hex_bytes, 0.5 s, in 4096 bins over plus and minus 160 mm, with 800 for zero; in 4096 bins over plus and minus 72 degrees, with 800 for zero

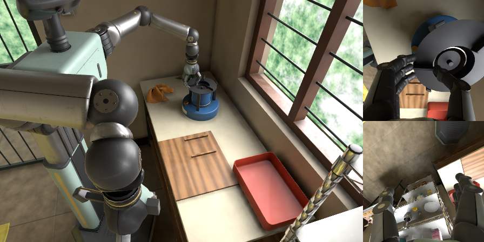R -92 504 209, 0 100 0, 12 0 99, 126, tips 0 -75 145, 23 74 147, 0 74 147, -23 74 147. L 69 867 1278, 2 100 -2, 97 -1 25, 41, tips 0 30 145, 23 -23 146, 0 -29 147, -23 -23 147. Base. Camera 1089, 0 68 73, 100 -1 0

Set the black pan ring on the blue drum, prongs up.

8008008008008008000008008008008008008008008008008008008006EA64852780980F8017E28008A880280073180F800755803800731801800800800
